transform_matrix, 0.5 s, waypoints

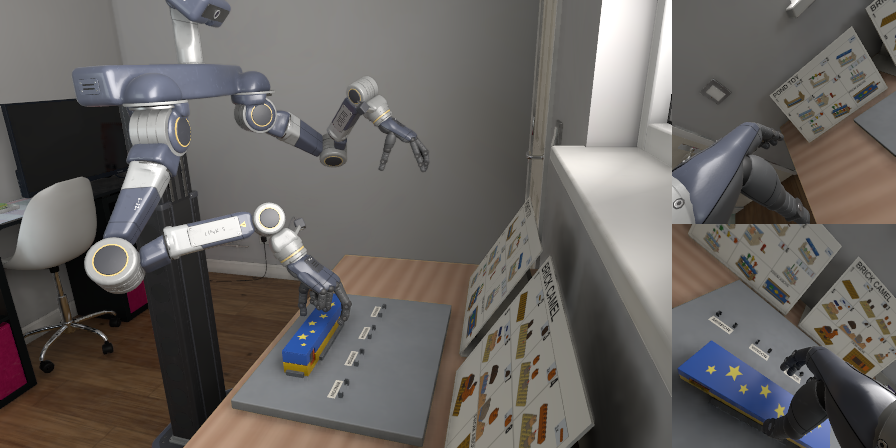R 424 -202 89, -5 -1 -100, 100 0 -5, 73, tips 15 2 124, 24 90 125, 7 90 126, -10 41 59, -22 40 54. L 513 234 326, 0 0 -100, -100 0 0, 96, tips 15 12 123, 21 -106 124, 4 -106 125, -13 -107 122, -28 -104 102. Base. Camera 769 -1037 579, -33 90 -30, 94 33 -5
right matrix: 0.001 0.999 -0.046 0.424 1.000 -0.002 -0.010 -0.202 -0.010 -0.046 -0.999 0.089; gripper: 0.073; thumb: 0.015 0.002 0.124; index: 0.024 0.090 0.125; middle: 0.007 0.090 0.126; ring: -0.010 0.041 0.059; little: -0.022 0.040 0.054
left matrix: 0.000 -1.000 -0.002 0.513 -1.000 0.000 -0.001 0.234 0.001 0.002 -1.000 0.326; gripper: 0.096; thumb: 0.015 0.012 0.123; index: 0.021 -0.106 0.124; middle: 0.004 -0.106 0.125; ring: -0.013 -0.107 0.122; little: -0.028 -0.104 0.102
base: 0.000 0.000 0.000

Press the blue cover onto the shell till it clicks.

right matrix: -0.003 0.979 -0.203 0.456 1.000 0.002 -0.005 -0.202 -0.004 -0.203 -0.979 0.075; gripper: 0.076; thumb: 0.015 0.001 0.124; index: 0.024 0.092 0.125; middle: 0.007 0.092 0.126; ring: -0.010 0.041 0.065; little: -0.022 0.040 0.058
left matrix: 0.000 -1.000 -0.003 0.514 -1.000 0.000 -0.001 0.234 0.001 0.003 -1.000 0.326
